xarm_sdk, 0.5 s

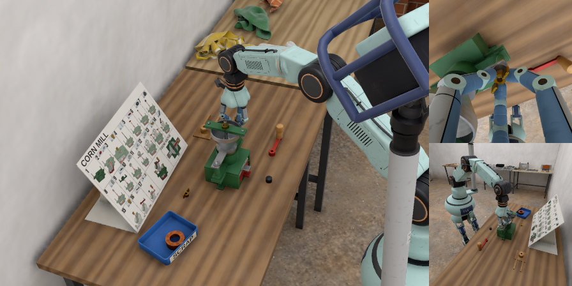R 639 -11 959, 1 0 -100, -57 -82 0, 11, tips 0 -15 147, 11 7 146, -11 6 146. Base. Camera -318 901 2075, 56 -48 -67, -68 -73 -6
arm.set_servo_cartesian([639.2, -11.1, 959.3, 180.0, -0.4, -34.7])
arm.set_gripper_position(67)
arm.move_thumb(0.0, -14.7, 146.6)
arm.move_index(11.3, 6.9, 145.9)
arm.move_middle(-11.2, 6.2, 145.6)
base.move(0.0, 0.0, 0.0)

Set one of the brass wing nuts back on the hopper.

arm.set_servo_cartesian([639.0, -11.5, 953.1, 180.1, -0.4, -34.8])
arm.set_gripper_position(94)
arm.move_thumb(0.0, -17.9, 146.8)
arm.move_index(14.5, 8.3, 145.8)
arm.move_middle(-14.5, 7.6, 145.9)
